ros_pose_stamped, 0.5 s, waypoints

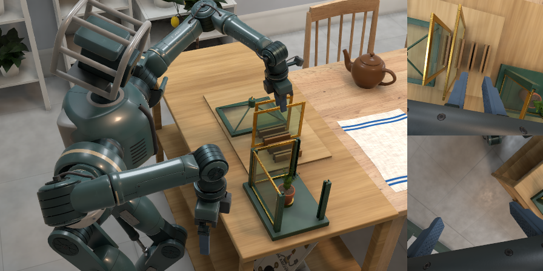R 380 -330 334, 0 0 -100, 0 100 0, 110. L 496 311 220, 17 10 -98, 50 -87 0, 25. Base. Camera 522 -1129 1321, -14 74 -66, 98 19 0
right_pose: {position: {x: 0.3795, y: -0.3300, z: 0.3344}, orientation: {x: 0.000, y: -1.000, z: -0.001, w: 0.000}}
right_gripper: {position: 0.1100}
left_pose: {position: {x: 0.4965, y: 0.3110, z: 0.2200}, orientation: {x: -0.962, y: -0.256, z: -0.094, w: 0.024}}
left_gripper: {position: 0.0249}
base: {forward: 0.0000, left: 0.0000, turn_left: 0.000}

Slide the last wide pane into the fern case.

right_pose: {position: {x: 0.3796, y: -0.3300, z: 0.3346}, orientation: {x: 0.000, y: -1.000, z: 0.000, w: 0.000}}
left_pose: {position: {x: 0.4959, y: 0.3712, z: 0.2001}, orientation: {x: -0.958, y: -0.258, z: -0.125, w: 0.033}}
